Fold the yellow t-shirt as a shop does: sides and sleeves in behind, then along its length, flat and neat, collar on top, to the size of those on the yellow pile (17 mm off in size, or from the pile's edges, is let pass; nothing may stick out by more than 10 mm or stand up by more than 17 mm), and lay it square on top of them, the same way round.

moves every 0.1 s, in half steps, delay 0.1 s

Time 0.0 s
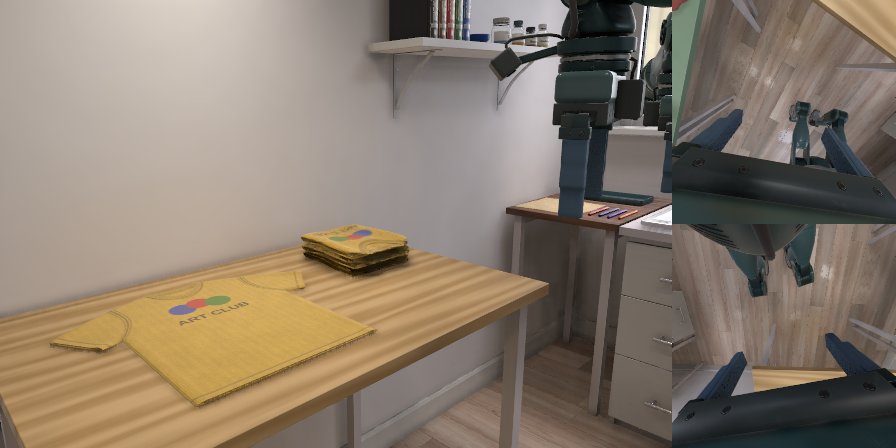C513 R623533441500600500444500417110e656502505 L562529381501600500556499583110e599486316

hold
R500496500 L500496500
R500482500e500482500 L500482500e500482500
R500466500e500464500 L500466500e500464500
R500452500e500452500 L500452500e500452500
R500446500e500450498 L500446500e500452502
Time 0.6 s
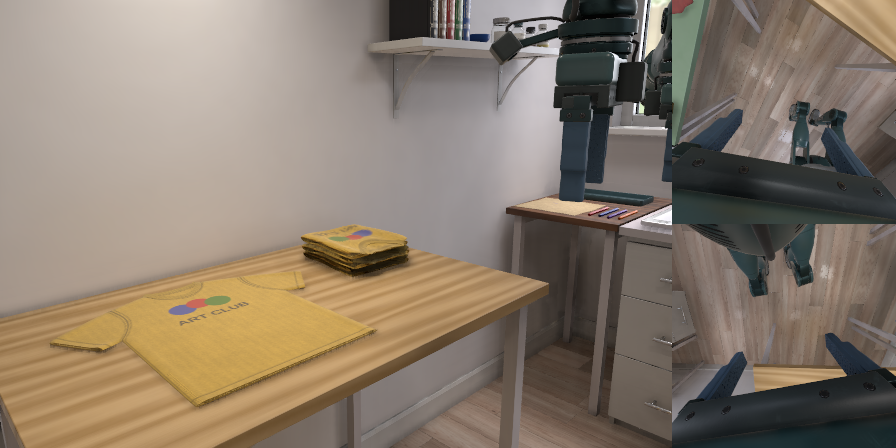C513 R623527441500600500444500417110e657495505 L562522381501600500556499583110e599480316

R500446500e500452498 L500446500e500452502
R500450500e500454498 L500452500e502454502
R500458500e500458500 L500456500e500456500
R500460500e500458500 L500458500e500458500
R500464500e500460502 L500464500e500460498
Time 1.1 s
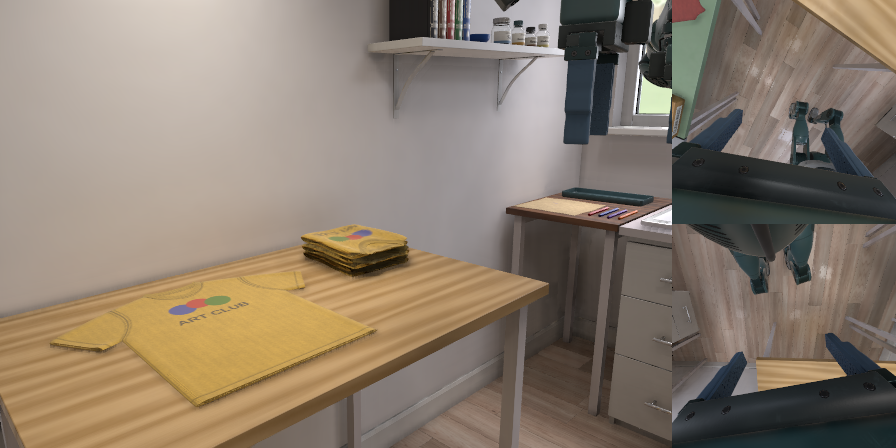C513 R623514441500600500444500417110e656483504 L562509381501600500556499583110e600468316

R500472500e501466504 L500474500e497466496
Le497482496
hold
hold
hold
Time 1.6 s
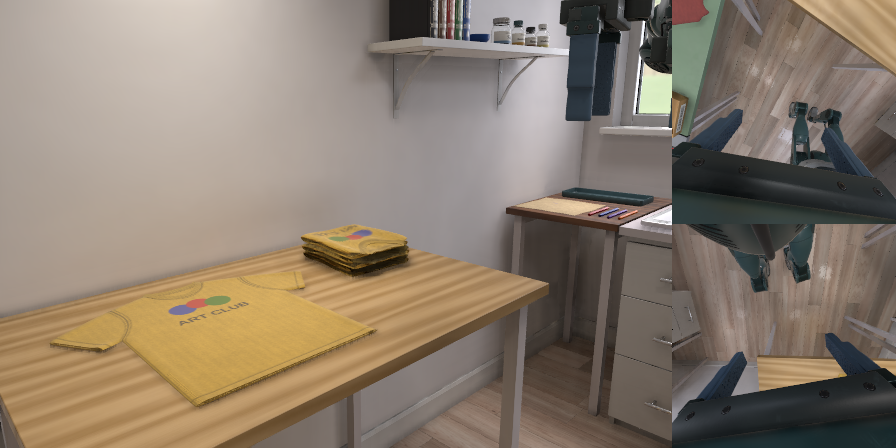C513 R623511441500600500444500417110e656479505 L562506381501600500556499583110e599464316

hold
hold
R500500500 L500500500 B502502499
B505505497
B508509494
B511513492
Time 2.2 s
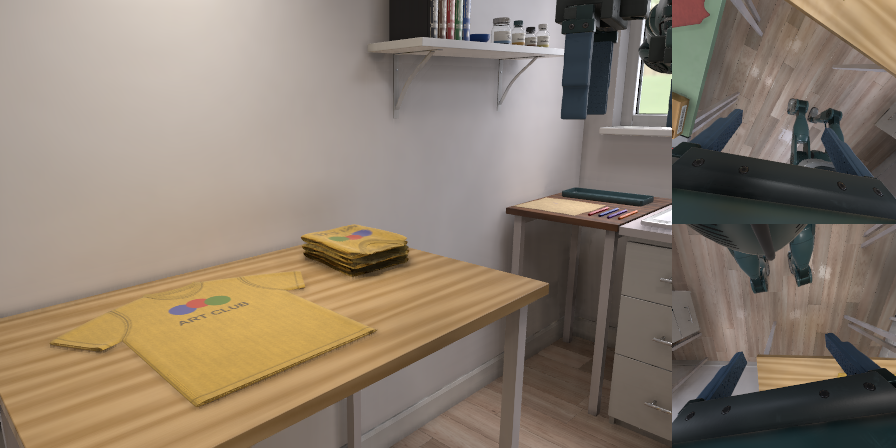C513 R621511441500600500443500418110e655479504 L560506381501600500556499583110e596464316

B514516490
B517519488
B520522486
B522525485
B525527483
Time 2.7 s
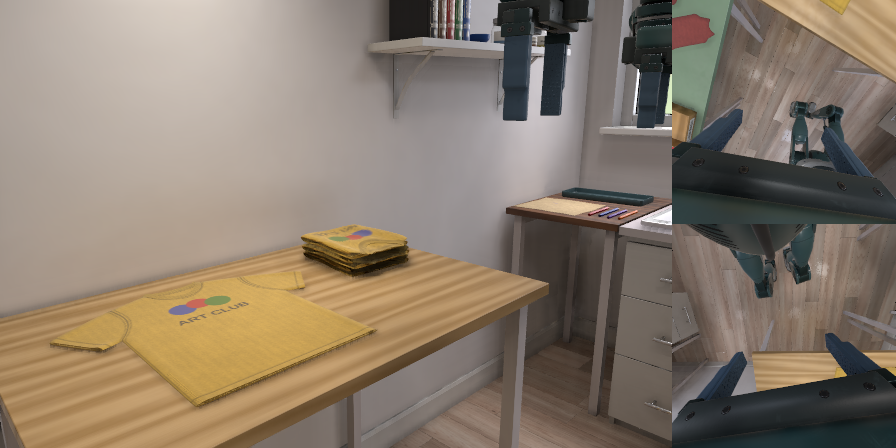C513 R610511440500600500440499420110e646479502 L546506383501600500560499580110e579464316

B527530481
B529532480
B531534479
B532535478
B534537476
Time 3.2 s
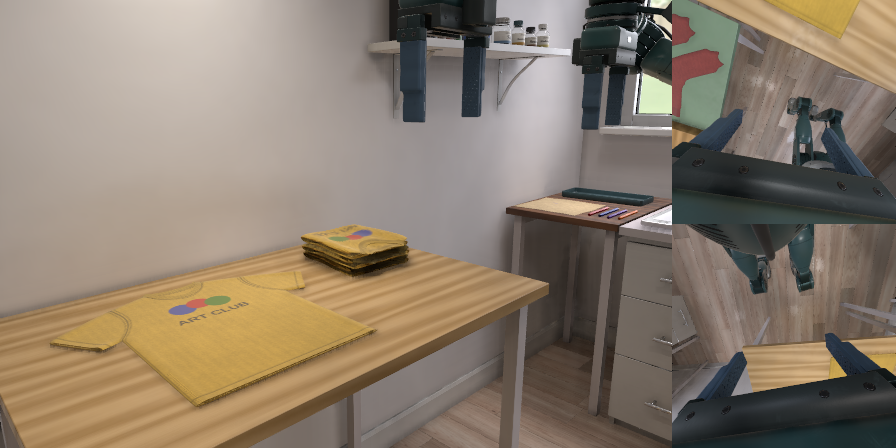C513 R591511440500600500434500425110e632479500 L523506388501600500566499575110e551464319

B535538476
B536539475
B536540475
B537541474
B537540475
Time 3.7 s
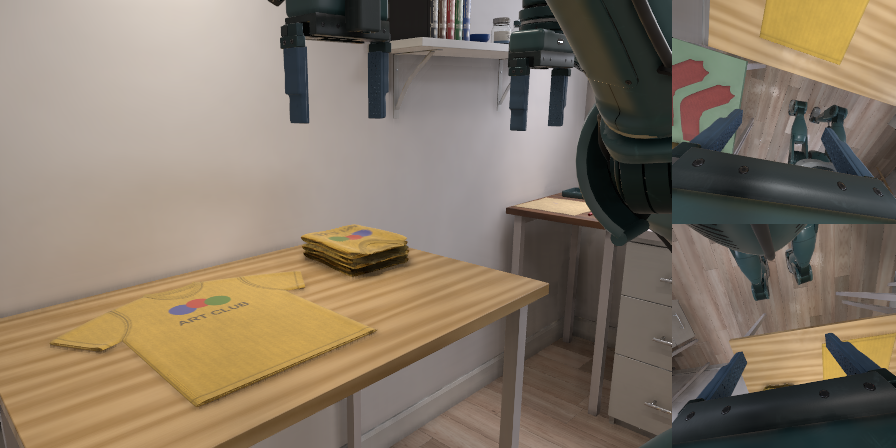C513 R568511442500600500428500431110e614479498 L495506397501600500572499569110e517464325

B537540475
B536539475
B535538475
B534537477
B532536478
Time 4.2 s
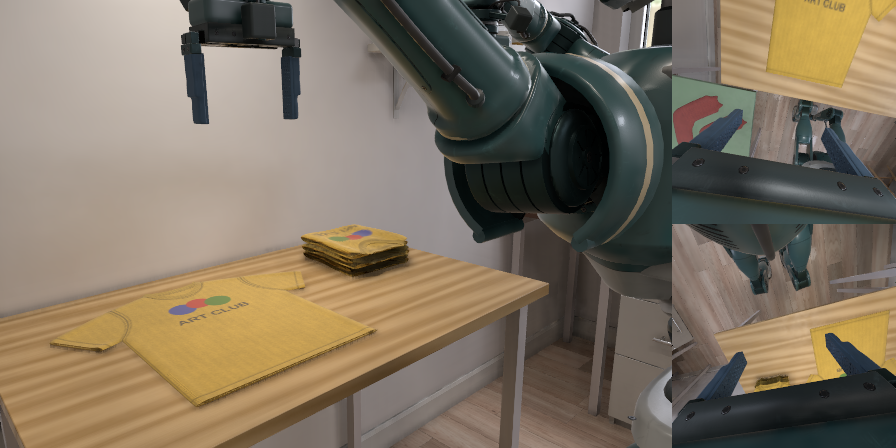C513 R545511447500600500422500438110e596479498 L469506408501600500578499562110e484464335

B531534479
B529532479
B527530481
B525528483
B523525485
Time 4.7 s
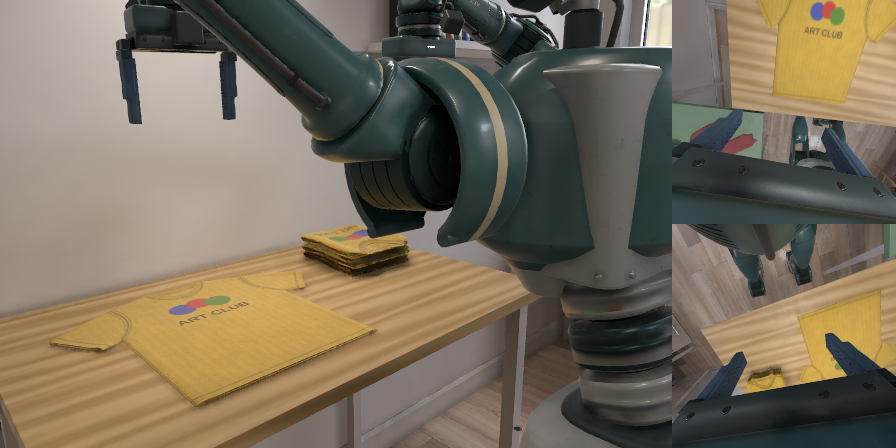C513 R527511451500600500417500444110e582479498 L448506418501600500582499557110e459464344

B520522486
B517519488
B514516490
B511513492
B508509494
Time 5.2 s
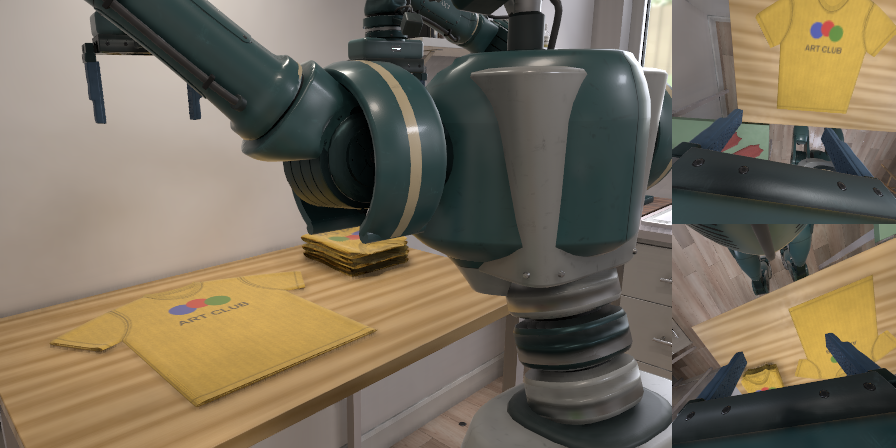C513 R517511455500600500415500447110e573479499 L437506424501600500585499553110e444464350

B505506496
hold
hold
hold
hold
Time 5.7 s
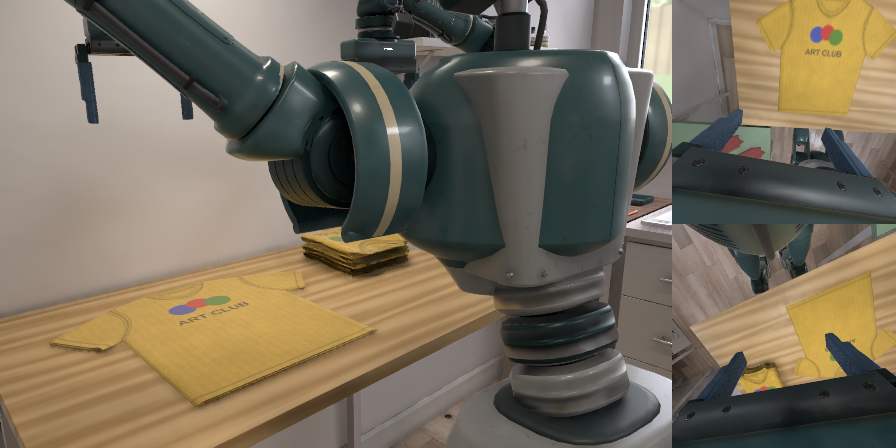C513 R516511455500600500415500448110e572479500 L435506425501600500585499552110e442464351

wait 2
L498500498
L491498498504500499500
L483496495508502499500
L474492491511504496500e496516478
L467492486513504495500e495522472
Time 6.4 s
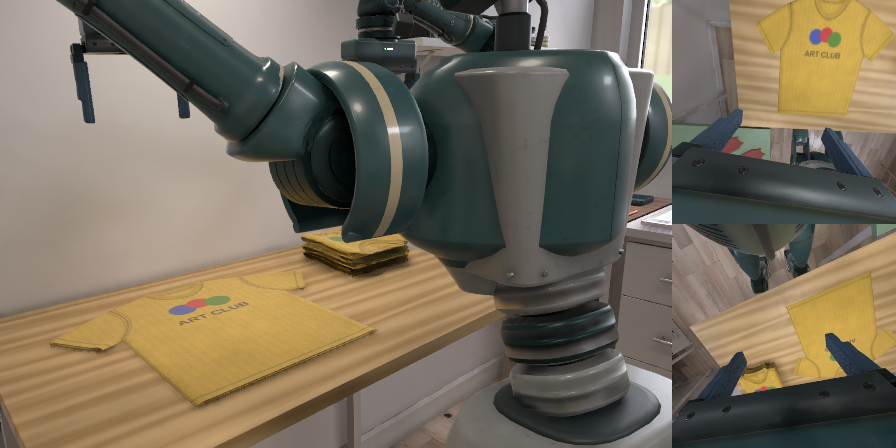C513 R516511455500600500415500448110e572479500 L433506425502600503586497552110e441466348

L458492483518504497500e491530465
L452494480522506496500e487540462
L443496478526510495500e486548460
L438502475528512495500e484558460
L434508474529512495500e483568462
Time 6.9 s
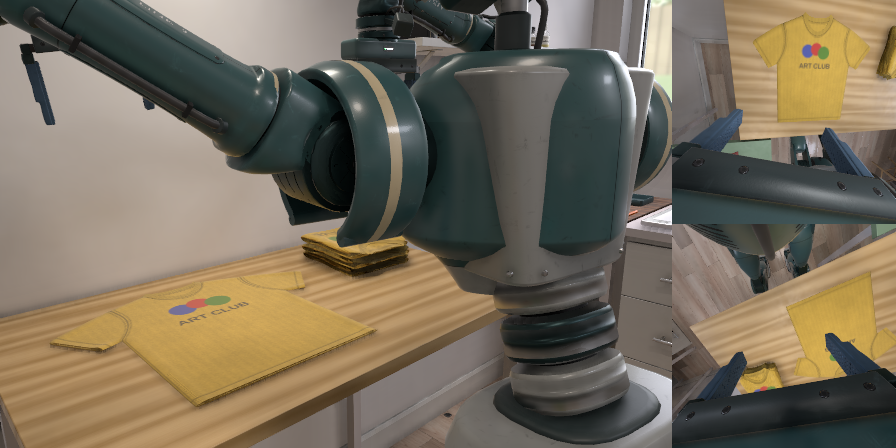C513 R516511455500600500415500448110e572479500 L420504420507597522588484544110e438477338

L432518476532514496500e480578467
L434528482534518498500e479584473
L435536490534522498500e477590486
L437546501535524500500e475596498
L444556515535528502500e474596513
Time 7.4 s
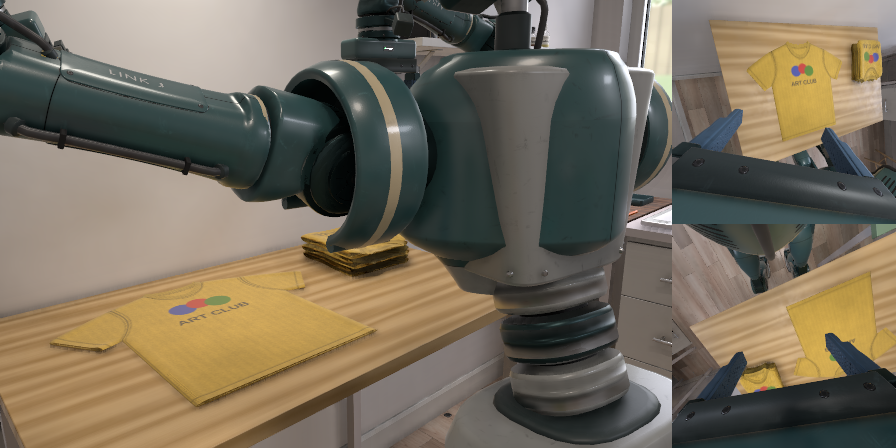C513 R516511455500600500415500448110e572479500 L403510415516586549593470522110e432500333

L453562533536532506500e476598525
L463566554536534508500e472598544
L473564576536538510500e473592564
L490560599535542514500e475582582
L505560617532544518500e479568593
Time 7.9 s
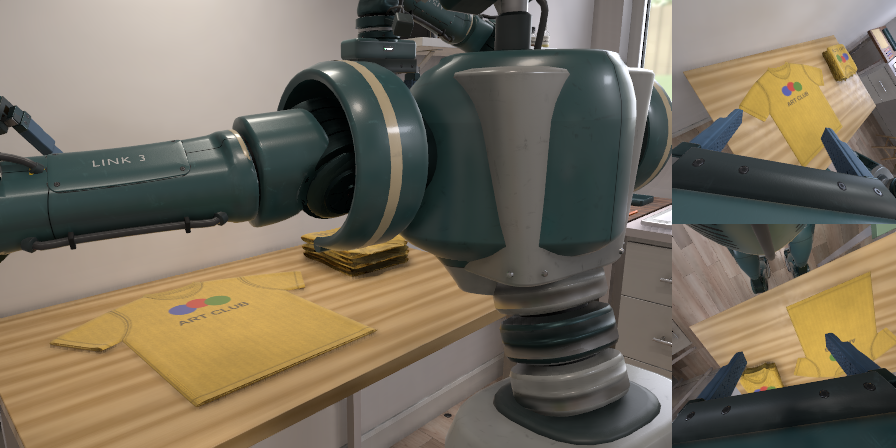C513 R516511455500600500415500448110e572479500 L393527428530568567595474483110e425524347

L522560630529548525500e483556605
L538566641522554531500e487540618
L556574646515560538500e494524623
L571576641510564543500e501508624
L579570630509566547500e506496621
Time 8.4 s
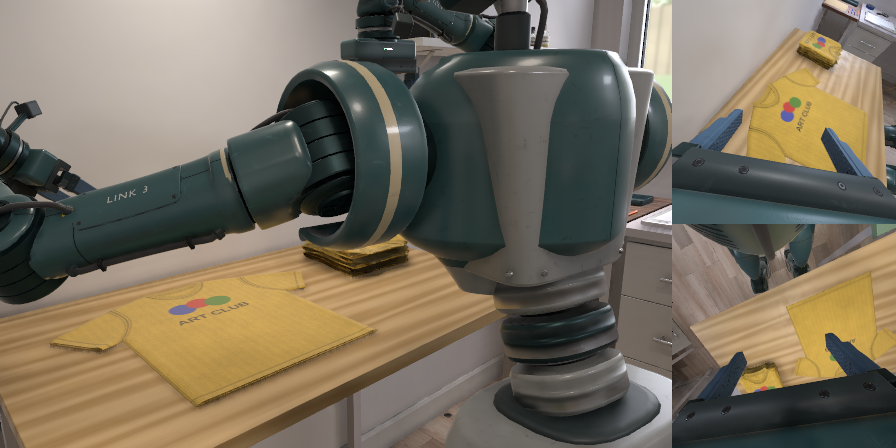C513 R516511455500600500415500448110e572479500 L402544463546564561577505437110e422533378

L581558619507568550500e516484617
L579546609506568554500e521472612
L575532596504566554500e526462605
L564520584502566555500e534458597
L554510573502564555500e537452589
